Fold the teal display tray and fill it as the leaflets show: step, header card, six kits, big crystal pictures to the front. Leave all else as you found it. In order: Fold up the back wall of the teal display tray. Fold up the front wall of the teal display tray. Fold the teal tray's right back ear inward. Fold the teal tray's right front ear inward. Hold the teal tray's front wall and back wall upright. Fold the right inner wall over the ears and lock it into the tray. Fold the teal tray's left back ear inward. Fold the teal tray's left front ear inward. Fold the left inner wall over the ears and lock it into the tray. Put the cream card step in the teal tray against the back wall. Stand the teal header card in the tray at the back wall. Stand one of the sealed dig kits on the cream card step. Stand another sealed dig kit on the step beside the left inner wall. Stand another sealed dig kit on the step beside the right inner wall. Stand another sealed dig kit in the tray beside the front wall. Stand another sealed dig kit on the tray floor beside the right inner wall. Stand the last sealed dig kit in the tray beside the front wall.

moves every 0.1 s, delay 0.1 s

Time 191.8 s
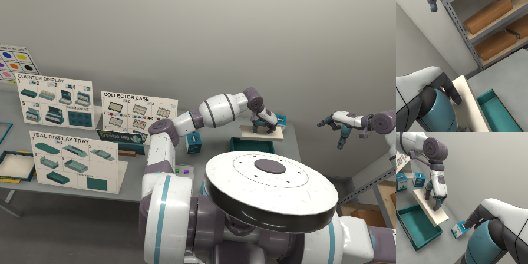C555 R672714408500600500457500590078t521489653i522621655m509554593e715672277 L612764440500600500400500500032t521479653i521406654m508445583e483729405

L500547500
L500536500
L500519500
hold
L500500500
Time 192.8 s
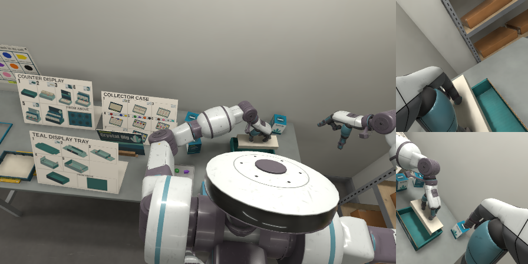C555 R672714408500600500457500590078t521489653i522621655m509554593e715672277 L612784441505600500400505500032t521479653i521406654m508445583e482739399

L496524505501500483500
L497527503501500489500
L496530501
L493521500
L489512500500500501500
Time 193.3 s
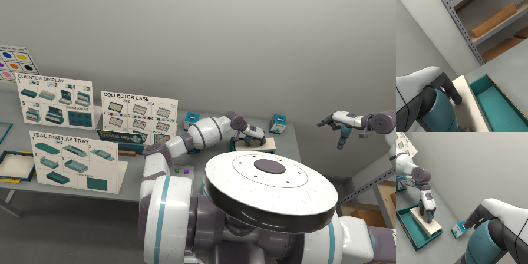C555 R671713408500600500457500590078t521489653i522621655m509554593e715672277 L612797442524597500403524500032t521479653i521406654m508445583e477752389

L492511501500500506500e498494505
L500514503499500511500
L506518507499500514500
L507518511499500514500
L504513514500500510500
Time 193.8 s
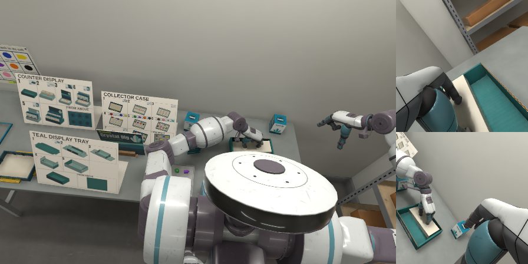C555 R671713408500600500457500590078t521489653i522621655m509554593e715672277 L609805444509600500400509500032t521479653i521406654m508445583e480749391

L500506515
L498502510
hold
L500500498
L501501495
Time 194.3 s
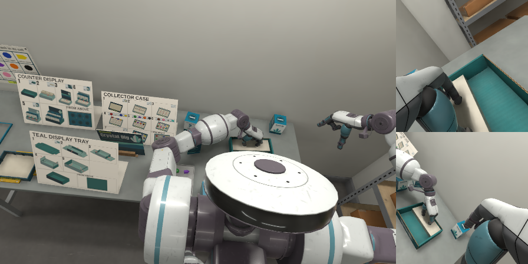C555 R671713408500600500457500590078t521489653i522621655m509554593e715672277 L610807449503600500400503500032t521479653i521406654m508445583e486746394

L501503496
hold
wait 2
Lt502494500
Lt501496500i500504500
Lt500499500i500501500
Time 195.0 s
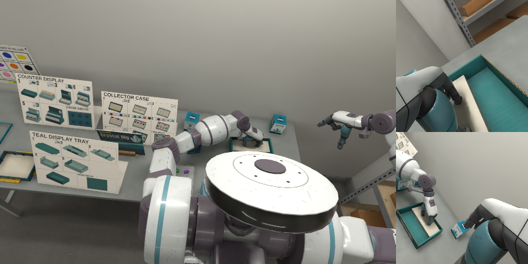C555 R672714408500600500457500590078t521489653i522621655m509554593e715672277 L610808447503600500400503500032t521478653i521406654m508445583e486747394

Lt500501500i500500499
Li500499500
Lt500501500
Lt500501500i500499500
Lt500503500i500498500
hold
Lm500500502
Lm500500504
hold
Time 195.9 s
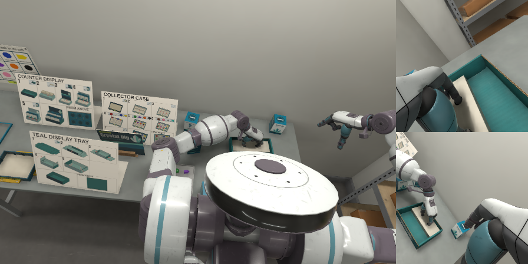C555 R672714408500600500457500590078t521489653i522621655m509554593e715672277 L610808447503600500400503500038t521482653i521402654m508446584e486747394

Lm500500504
Lm500500504
L500497500m500500504
L500492500m500500503
L500484500m500500502
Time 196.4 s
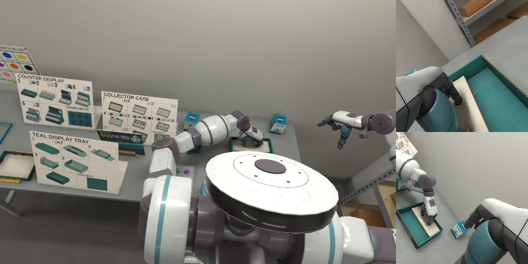C555 R672714408500600500457500590078t521489653i522621655m509554593e715672277 L610807447503600500400503500038t521482653i521402654m508446591e486747394

L500477500
L500469500m500500501
L500466500
L500477500e496489507
L500491500
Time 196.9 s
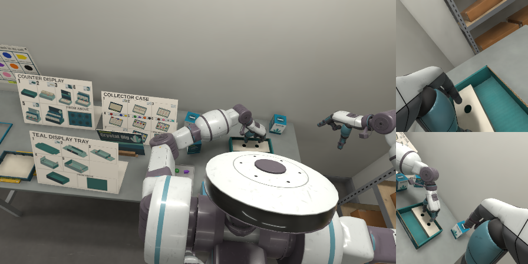C555 R672714408500600500457500590078t521489653i522621655m509554593e715672277 L610794447503600500400503499038t521482653i521402654m508446593e484743397

hold
hold
hold
Lt500501500i500498501m500500501
Lt500507501i502490502m499499514
Lt500518501i505479501m498485539
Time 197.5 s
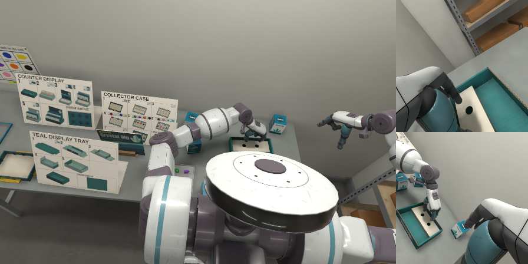C555 R672714408500600500457500590078t521489653i522621655m509554593e715672277 L610793447503600500400503499038t521483653i521402655m508446593e483741398

Lt501522501i506478500m497449556
Lt501522498i507480497m498435545
Lt500515498i504488498m499448520
Lm500472502
Lm500485499
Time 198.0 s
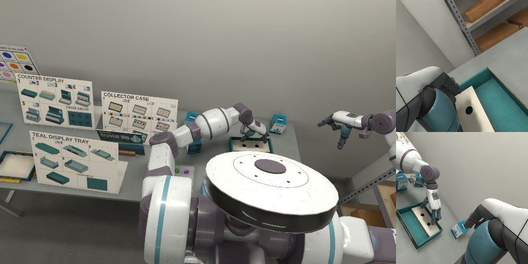C555 R672714408500600500457500590078t521489653i522621655m509554593e715672277 L610793447503600500400503500111t522510653i529372654m505385655e483741398

hold
hold
L500473500t500494501i500502500m500503500
L500446500t500491501i500506501m501508500
L499427500t500489501i500508500m500510500
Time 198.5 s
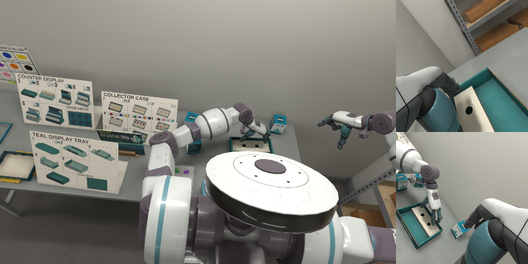C555 R672714408500600500457500590078t521489653i522621655m509554593e715672277 L610791447503600500400503500119t521512652i529372654m505371654e483741398

L497431498t500489500i501507499m500511500e494470516
L490434498t500489500m500511500e489470515
L481435498499499500500t500489500i500505499m500511500e482471512
L466445496499494501500t500489500i500507500m500511500
L452456494499488502500t500489500i500510500m500511500
